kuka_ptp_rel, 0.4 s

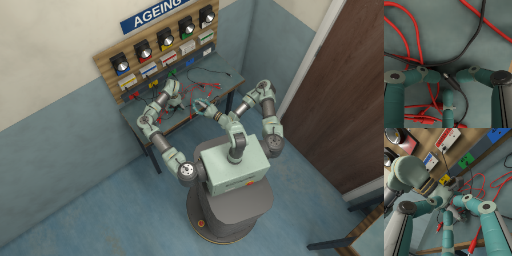R joints 84 26 -120 132 -2 -95 -55, 505 24 934, 83 55 0, 13 -20 -97, 22, tips 0 -19 147, 16 9 146, -16 10 146. L joints 83 24 -87 76 -131 108 -118, 585 139 805, 0 0 -100, -72 -69 -1, 29, tips 0 23 133, 19 -11 132, -20 -11 133. Torso joints 267. Base. Camera -323 277 2298, 44 -11 -89, -32 -95 -3

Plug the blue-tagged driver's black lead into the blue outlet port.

L: PTP_REL {A1 -0.38, A2 -0.12, A3 -0.10, A4 -0.46, A5 0.03, A6 -0.41, A7 -0.07}
L: GRIP(14.6)
L: SET_thumb({thumb_x 0.0, thumb_y -5.8, thumb_z 0.0})
L: SET_index({index_x -4.0, index_y 2.1, index_z 0.0})
L: SET_middle({middle_x 5.4, middle_y 3.4, middle_z 0.1})
